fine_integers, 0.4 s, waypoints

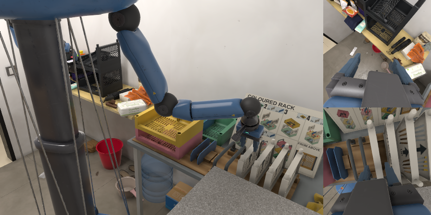R 122 -722 987, 30 -15 -94, -45 -89 -1, 44. L 592 361 1172, 64 9 -77, 14 -99 0, 94. Base. Camera -852 -557 1624, 87 19 -45, 21 -98 0
12174,-72217,98708,29430,-7046,5100,4419,59189,36136,117157,-29031,-2033,-10592,9400,0,0,0

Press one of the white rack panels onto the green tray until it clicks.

15555,-74001,93478,29324,-7014,5155,4419,59167,36124,117171,-29034,-2035,-10589,9400,-6,-12,-2
